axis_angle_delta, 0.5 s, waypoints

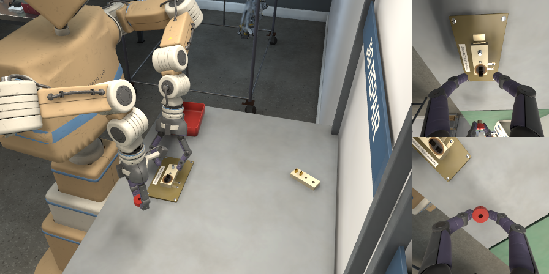R 356 -273 932, 0 1 -100, 76 -66 -1, 23, tips 0 -20 145, 0 20 146. L 356 -84 885, 1 -34 -94, 100 5 -1, 48, tips 0 33 146, 0 -32 146. Base. Camera 724 -867 1699, -24 73 -64, 95 31 0

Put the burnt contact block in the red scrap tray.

right position: 0.1 0.2 0.0; rotation: -0.99 0.14 0.05 0.7; gripper: 0.8; thumb: 0.0 1.9 -0.8; index: 0.0 -2.7 -1.2
left position: 0.0 0.3 -2.9; rotation: -0.22 -0.12 -0.97 0.5; gripper: 4.8; thumb: 0.0 -0.1 0.0; index: 0.0 0.1 0.0
base: 0.0 0.0 0.0
